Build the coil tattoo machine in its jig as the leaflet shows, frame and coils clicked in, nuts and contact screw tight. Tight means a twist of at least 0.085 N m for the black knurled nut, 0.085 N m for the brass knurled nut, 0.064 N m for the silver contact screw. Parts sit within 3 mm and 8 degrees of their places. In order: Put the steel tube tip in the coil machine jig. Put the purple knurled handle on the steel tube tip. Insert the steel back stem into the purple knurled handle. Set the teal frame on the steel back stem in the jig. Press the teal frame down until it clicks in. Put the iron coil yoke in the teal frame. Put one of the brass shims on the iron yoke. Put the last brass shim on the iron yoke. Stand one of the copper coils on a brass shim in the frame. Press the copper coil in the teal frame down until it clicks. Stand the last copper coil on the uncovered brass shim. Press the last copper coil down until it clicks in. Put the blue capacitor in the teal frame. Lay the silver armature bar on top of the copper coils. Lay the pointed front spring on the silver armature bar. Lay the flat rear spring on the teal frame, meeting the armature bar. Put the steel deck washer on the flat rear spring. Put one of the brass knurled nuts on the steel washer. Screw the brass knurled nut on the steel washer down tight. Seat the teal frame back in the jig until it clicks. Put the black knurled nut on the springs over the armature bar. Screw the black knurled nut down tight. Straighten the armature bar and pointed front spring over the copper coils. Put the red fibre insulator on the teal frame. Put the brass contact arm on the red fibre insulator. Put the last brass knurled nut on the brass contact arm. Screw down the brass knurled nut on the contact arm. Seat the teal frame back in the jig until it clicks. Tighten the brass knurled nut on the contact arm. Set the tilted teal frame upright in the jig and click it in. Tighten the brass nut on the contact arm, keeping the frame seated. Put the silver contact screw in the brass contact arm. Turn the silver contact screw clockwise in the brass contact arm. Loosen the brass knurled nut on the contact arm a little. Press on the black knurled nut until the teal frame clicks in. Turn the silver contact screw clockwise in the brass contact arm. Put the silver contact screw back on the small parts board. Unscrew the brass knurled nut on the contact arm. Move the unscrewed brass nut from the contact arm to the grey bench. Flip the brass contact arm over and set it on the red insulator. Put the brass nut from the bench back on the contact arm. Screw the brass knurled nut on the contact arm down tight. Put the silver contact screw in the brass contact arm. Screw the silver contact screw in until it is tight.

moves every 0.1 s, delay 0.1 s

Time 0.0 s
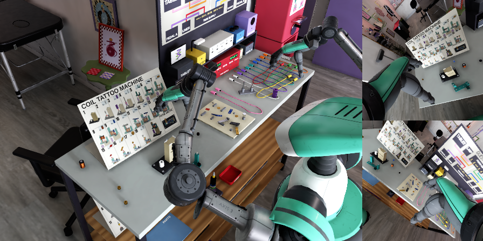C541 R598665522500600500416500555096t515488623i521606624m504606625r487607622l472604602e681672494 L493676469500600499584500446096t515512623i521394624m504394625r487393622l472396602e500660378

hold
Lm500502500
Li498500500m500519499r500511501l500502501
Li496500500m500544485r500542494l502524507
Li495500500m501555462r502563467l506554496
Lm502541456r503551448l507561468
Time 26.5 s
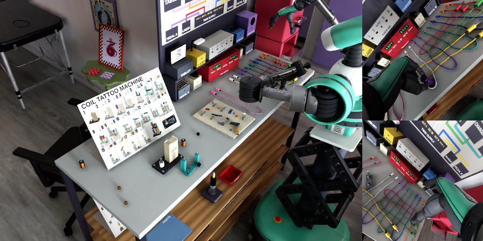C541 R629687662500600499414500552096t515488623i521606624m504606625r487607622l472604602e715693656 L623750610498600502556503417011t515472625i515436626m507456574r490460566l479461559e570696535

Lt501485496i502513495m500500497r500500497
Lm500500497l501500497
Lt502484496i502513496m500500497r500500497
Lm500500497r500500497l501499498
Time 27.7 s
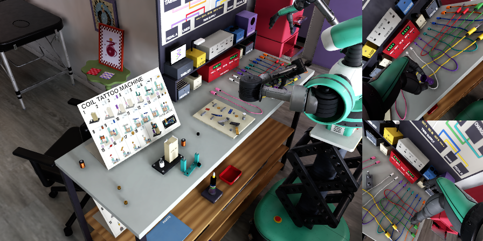C541 R629687662500600499414500552096t515488623i521606624m504606625r487607622l472604602e715693656 L623745610498600503556503417010t515471624i516437625m507456564r490459557l479459552e570694535

L500490500
Lr500498499l500499499
hold
hold
L492494492
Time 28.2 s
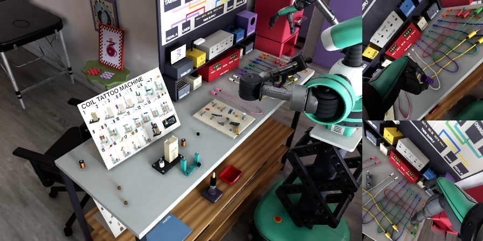C541 R629687662500600499414500552096t515488623i521606624m504606625r487607622l472604602e715693656 L623743610498600502556503417010t515471624i516437625m507455563r490457556l478458551e570693535

L483488484e489491479
L473481476500499500500e485487467
L468477471500498500500e484487458
L464474468499498500500e485488451
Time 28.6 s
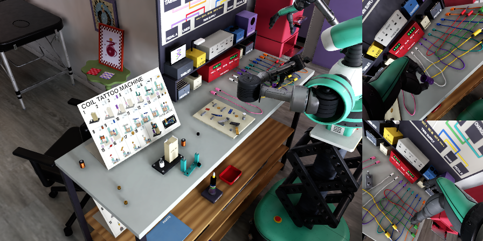C541 R629688662500600499414500552096t515488623i521606624m504606625r487607622l472604602e715694657 L617739605498600502557503418010t515471624i516437625m507455563r490457556l478458551e566691528

L463473467499498500500e488488447
L462473466499498500500e492488443
L462473466500498501500
L462473466500498501500
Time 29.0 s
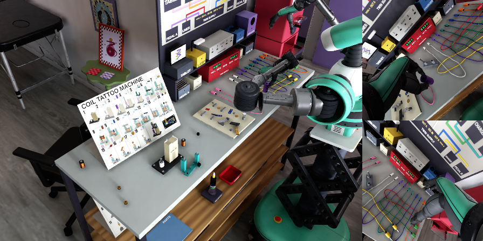C541 R629687662500600499414500552096t515488623i521606624m504606625r487607622l472604602e715693656 L602728592498600502559503419010t515471624i516437625m507455563r490457556l478458551e561686506

L462473466
L461474466499498500500
L461476465499498500500
L459482464499498500500
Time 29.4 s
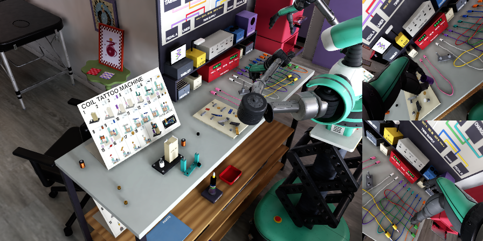C541 R629687662500600499414500552096t515488623i521606624m504606625r487607622l472604602e715693656 L587717578497600502561504421010t515471624i516437625m507455563r490457556l478458551e563683482

L458488464500498500500
L457494463500497500500
L457497462
L457499462499498500500
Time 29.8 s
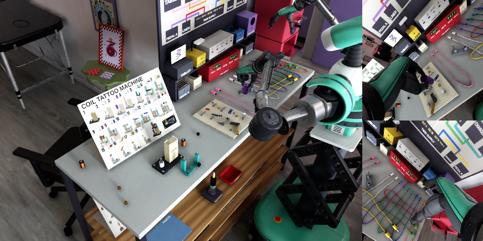C541 R629687662500600499414500552096t515488623i521606624m504606625r487607622l472604602e715693656 L570712563497600502563503423010t515471624i516437625m507455563r490457556l478458551e572684461

L457499462499498500500
L457499463500497500500
L457499463
L457499462500498501500e519502483
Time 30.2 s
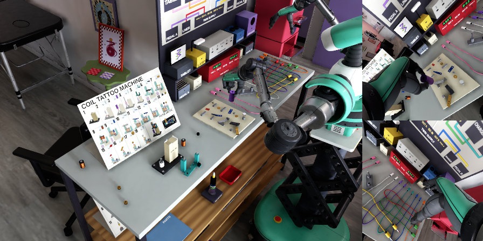C541 R629687662500600499414500552096t515488623i521606624m504606625r487607622l472604602e715693656 L552712548498600501566503425010t515471624i516437625m507455563r490457556l478458551e583684447

L456499462500497501500e516503486
L457499462e512503491
L457499463500498500500
L457500462499498500500
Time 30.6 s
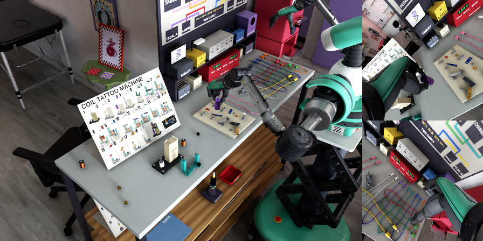C541 R629687662500600499414500552096t515488623i521606624m504606625r487607622l472604602e715693656 L535712533497600502568503427010t515471624i516437625m507455563r490457556l478458551e590685441

L457499463499497500500
L457499463
L457499463500498501500
L457499462500498501500
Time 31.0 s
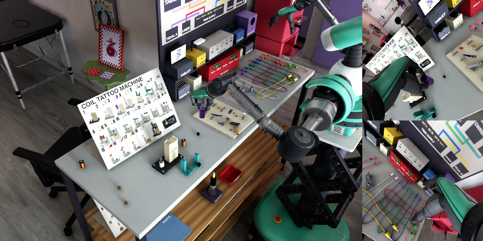C541 R629687662500600499414500552096t515488623i521606624m504606625r487607622l472604602e715693657 L517712518498600501570502429010t515471624i516437625m507455563r490457556l478458551e591685441

L457499462500497501500
L457500463500497500500
L457499463
L457499463499498501500
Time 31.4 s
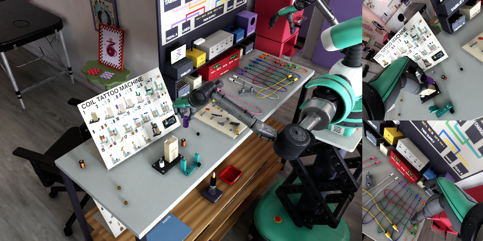C541 R629687662500600499414500552096t515488623i521606624m504606625r487607622l472604602e715693656 L498712501498600501573502431010t515471624i516437625m507455563r490457556l478458551e585685445

L458501463499498501500
L460509465500497501500
L465521470
L477535481
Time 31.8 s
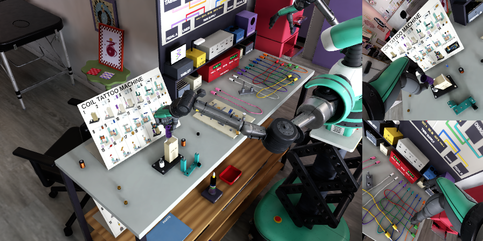C541 R629687662500600499414500552096t515488623i521606624m504606625r487607622l472604602e715693657 L483713488498600501574502433010t515471624i516437625m507455563r490457556l478458551e579685452

L489545491
L497543497499499500500
L500534499
L501519500
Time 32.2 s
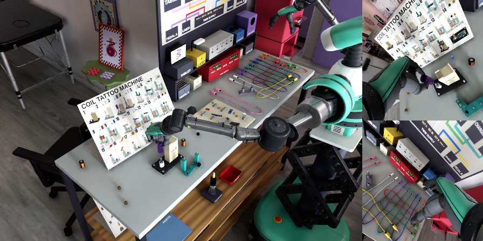C541 R629687662500600499414500552096t515488623i521606624m504606625r487607622l472604602e715693657 L476729482498600501575502434010t515471624i516437625m507455563r490457556l478458551e576687455

L501507500500500501500
hold
hold
hold
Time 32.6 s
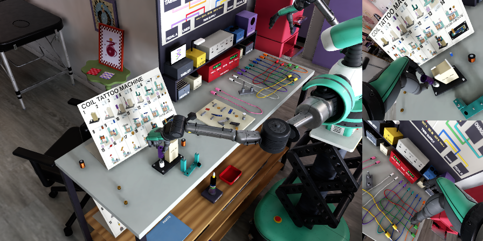C541 R629687662500600499414500552096t515488623i521606624m504606625r487607622l472604602e715693657 L477734482497600500575502434010t515471624i516437625m507455563r490457556l478458551e577688454

hold
L500502499t503485496m500500499
L501504498
L501505498
L501504498
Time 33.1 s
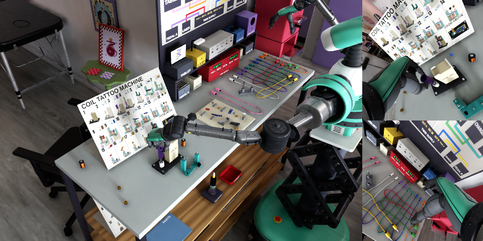C541 R629687662500600499414500552096t515488623i521606624m504606625r487607622l472604602e715693657 L477734482497600501575502434010t516471624i516437625m507455563r490457556l478458551e577688454

Lt500485496
hold
hold
L500499500500499501500
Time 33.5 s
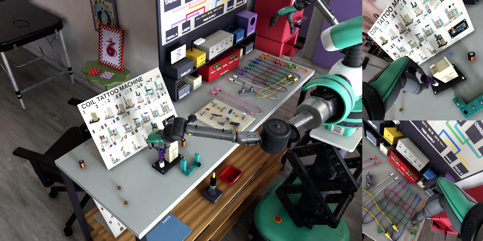C541 R629687662500600499414500552096t515488623i521606624m504606625r487607622l472604602e715693657 L477736481497600500575502434010t516471624i516437625m507455562r490457556l478458551e577688453

L500500500
L501502500
L501503500
L500502500
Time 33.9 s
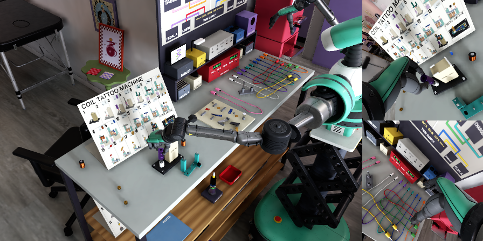C541 R629687662500600499414500552096t515488623i521606624m504606625r487607622l472604602e715693657 L477736481496600500576503435010t516471624i516437625m507455562r490457556l478458551e578688453

L500503500
L500504500
L500505500
L500505500
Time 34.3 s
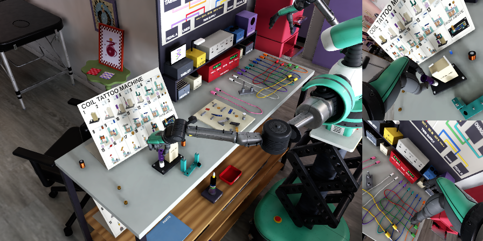C541 R629687662500600499414500552096t515488623i521606624m504606625r487607622l472604602e715693657 L477738481496600500576503435010t516471624i516437625m507455562r490457556l478458551e578688453

L500506500
L500506500
L500504500
hold
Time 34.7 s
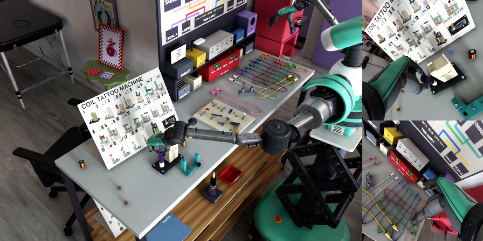C541 R629687662500600499414500552096t515488623i521606624m504606625r487607622l472604602e715693657 L477740481497600500576503435010t516471624i516437625m507455562r490457556l478458551e578689453

hold
Lt500486496i502513496
Lt500493498i501506498
Lt501500500i500499500
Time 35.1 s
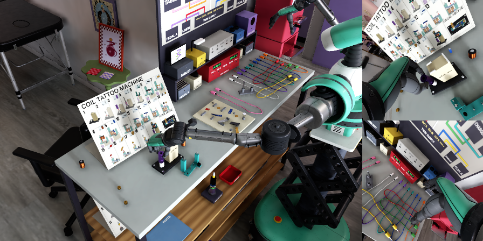C541 R629687662500600499414500552096t515488623i521606624m504606625r487607622l472604602e715693657 L477741481496600500576503435010t516471624i516437625m507455562r490457556l478458551e578689453

Lt500501500
Lt500502500i500499500
Lt500502500i500499500
Lt500503500i500497500
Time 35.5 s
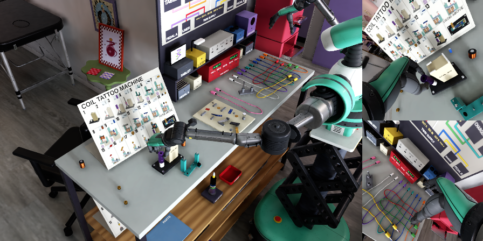C541 R629687662500600499414500552096t515488623i521606624m504606625r487607622l472604602e715693657 L477740481496600500576503435013t516473625i515435626m507455562r490457556l478458551e578689453

Lt500503500i500496500m500501505r500501502l500501501
Lt499502500m500502507r500502506l501502505
Lm499501509r500502504l500501504
Lm499500506r500501507l500501503
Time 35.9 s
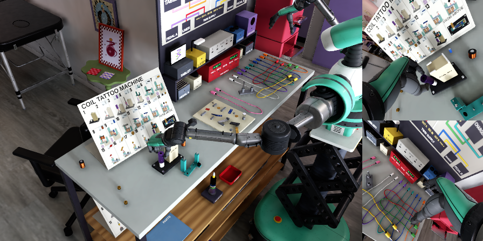C541 R629687662500600499414500552096t515488623i521606624m504606625r487607622l472604602e715693657 L477740481496600500576503435017t516476625i515431626m507457568r490458559l478460554e578689453

L500497500m500500502r500501505l501502503
L500493500m500500502r500501505l501502503
L501487500m500500502r500500502
L501483500r500500501l500500501
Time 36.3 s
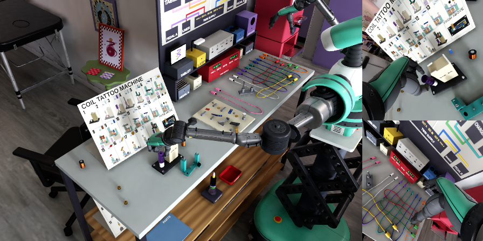C541 R629687662500600499414500552096t515488623i521606624m504606625r487607622l472604602e715693657 L477739481496600501576503435017t515476625i516430626m506457572r490460566l479462558e578689453

L501485499l500499501
L500492500
Ll500499501
hold
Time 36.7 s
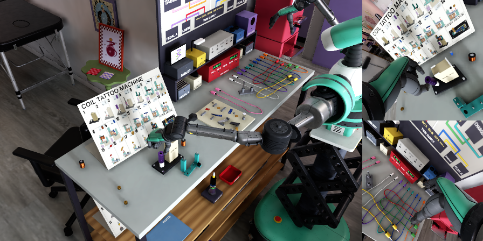C541 R629687662500600499414500552096t515488623i521606624m504606625r487607622l472604602e715693657 L477734481496600500576503435018t515476625i516430626m506457574r490460566l479461559e578688453

hold
L500488500t500496500i500504500
L502476502t500494500i500505500
L511471513i500505500
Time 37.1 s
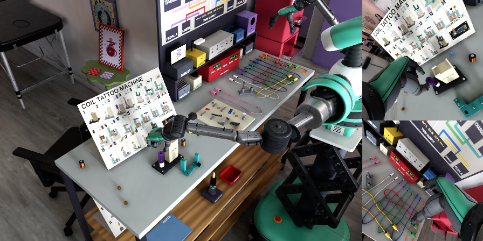C541 R629687662500600499414500552096t515488623i521606624m504606625r487607622l472604602e715693657 L477731482496600501576503435015t515474625i516432626m506457574r490460566l478461559e578688453

L520477526500501500500t500495499i500505499
L528486537500502500500t500499500i500502500
L532495542501503500500
L535499545501503500500
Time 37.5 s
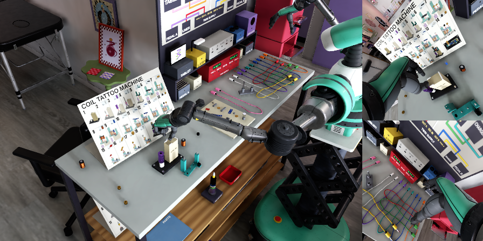C541 R629687662500600499414500552096t515488623i521606624m504606625r487607622l472604602e715693657 L485724492496600500575503433008t515469624i516437625m506457574r490460566l478461559e581686449

L535500546501503500500
L535500546
L534500546501502500500
L535500546501503500500
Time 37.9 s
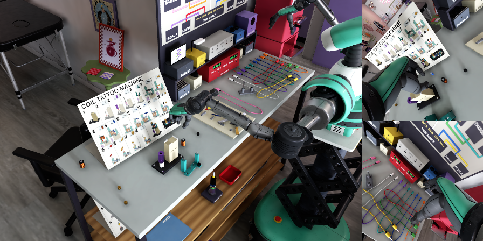C541 R629687662500600499414500552096t515488623i521606624m504606625r487607622l472604602e715693657 L499724511495600501572504431009t515470625i516436626m506457574r490460566l478461559e586684445

L535500546501503499500
L535500546500503499500
L534499546500503500500
L534500545501503500500
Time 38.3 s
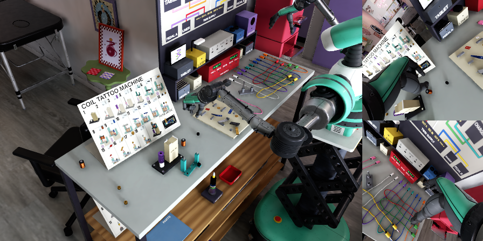C541 R629687662500600499414500552096t515488623i521606624m504606625r487607622l472604602e715693657 L513724529495600502570504428009t515470625i516436626m506457574r490460566l478461559e585684445

L534500545501503500500
L535500545
L535500546500503500500
L535500546501503500500e480505523
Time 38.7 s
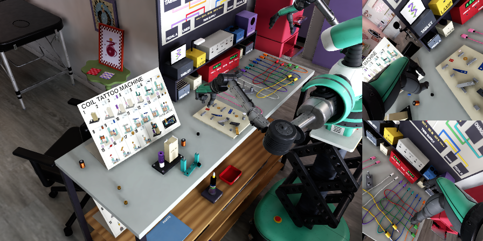C541 R629687662500600499414500552096t515488623i521606624m504606625r487607622l472604602e715693657 L527724548495600503567505426009t515470625i516436626m506457574r490460566l478461559e580686450

L534500546501503500500e480504526
L534499546501502500500
L535500546500503500500
L535501546500503500500
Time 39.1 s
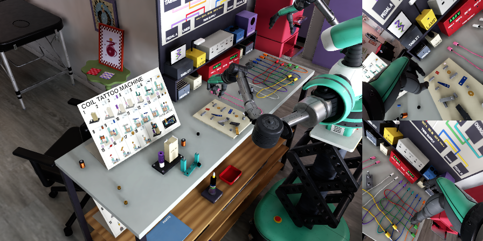C541 R629687662500600499414500552096t515488623i521606624m504606625r487607622l472604602e715693656 L541724566495600504564506424009t515470625i516436626m506457574r490460566l478461559e572689460

L534503545501503500500
L534506545501502500500e484506542
L535509545501502500500e486505545
L535510545500502500500
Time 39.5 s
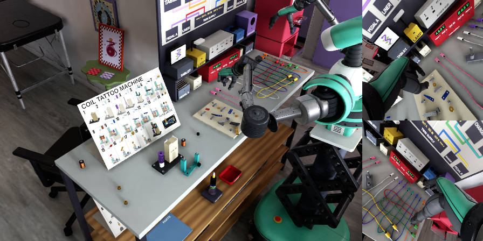C541 R629687662500600499414500552096t515488623i521606624m504606625r487607622l472604602e715693656 L555726585495600504562506422009t515470625i516436626m506457574r490460566l478461559e565692476

L534512545500503500500
L533511545501503500500
L534511544501503500500
L533510543e502505549
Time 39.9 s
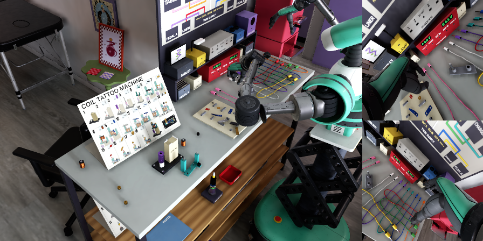C541 R629687662500600499414500552096t515488623i521606624m504606625r487607622l472604602e715693656 L568730603496600505559506419009t515470625i516436626m506457574r490460566l478461559e561695496

L531510540501502501500e505503546
L524513531501502501500e505504534
L516515520
L507511509
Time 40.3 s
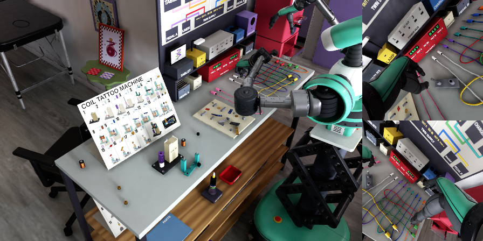C541 R630687662500600499414500552096t515488623i521606624m504606625r487607622l472604602e715693656 L580735617495600505556507418009t515470625i516436626m506457574r490460566l478461559e563697514

hold
hold
hold
hold
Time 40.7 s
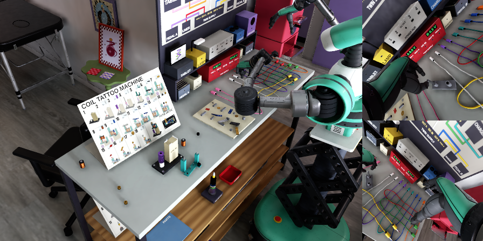C541 R629687662500600499414500552096t515488623i521606624m504606625r487607622l472604602e715694657 L581737619495600506556507418009t515470625i516436626m506457574r490460566l478461559e563698517

L500510499
L501520498500501499500
L501524498
L500520499
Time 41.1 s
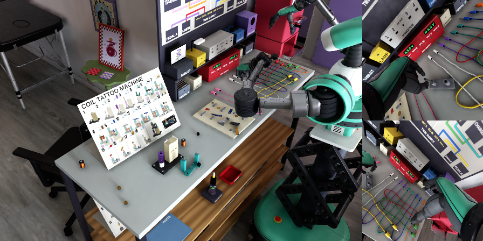C541 R629687662500600499414500552096t515488623i521606624m504606625r487607622l472604602e715694657 L581742618496600506556507417009t515470625i516436626m506457574r490460566l478461559e564700516

L500512500
hold
hold
Lt500497500i500504500
Lt500495500i500506500
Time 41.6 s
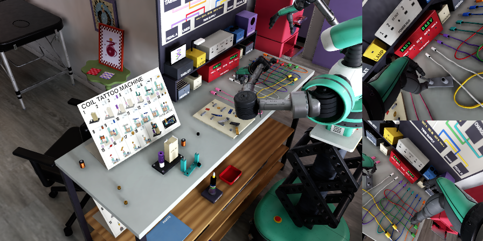C541 R629687662500600499414500552096t515488623i521606624m504606625r487607622l472604602e715694657 L581746618496600506556507417009t515470625i516436626m506457574r490460566l478461559e564703516

Lt500495500i500506500
Lt500495500i501506500
Lt500495500i501506500
Lt500495500i501506500
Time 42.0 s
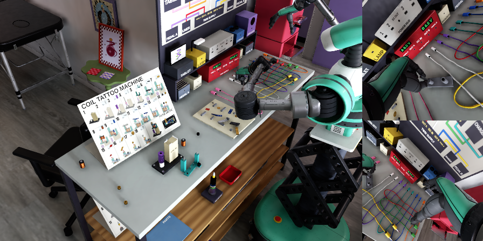C541 R629687662500600499414500552096t515488623i521606624m504606625r487607622l472604602e715694657 L581746618496600506556507417000t515465625i516443626m506457574r490460566l478461559e564703516

Lt500497499i500505498
Lt500493497i501509496m500500499r500500498l500500499
Lt501488495i502511495m500500497r500500497l501500497
Lt502485495i502508496
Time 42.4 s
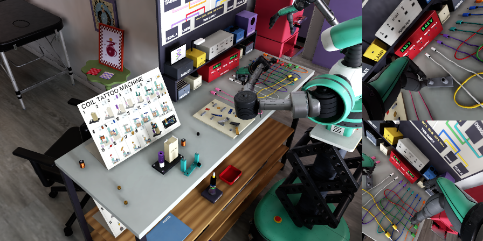C541 R629687662500600499414500552096t515488623i521606624m504606625r487607622l472604602e715694657 L581746618496600506556507417000t515466625i516447626m506457574r490460566l478461559e564703516

Lm500500497r500500497l501499497
Lt502488496i502510496m500500497r500500497
Lm500500497l500500498
Li501512495m500500497r500500497l500500498
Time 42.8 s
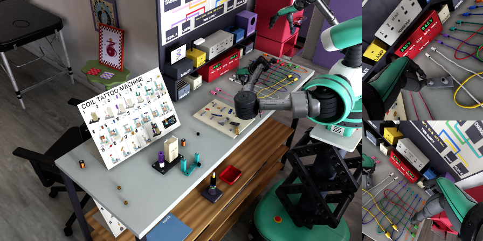C541 R629687662500600499414500552096t515488623i521606624m504606625r487607622l472604602e715694657 L581746618496600506556507417000t515462624i517445626m506457570r490460562l479460555e564703516

hold
Lt501490497m500500497r500499497l500499498
L500494499
L500485499
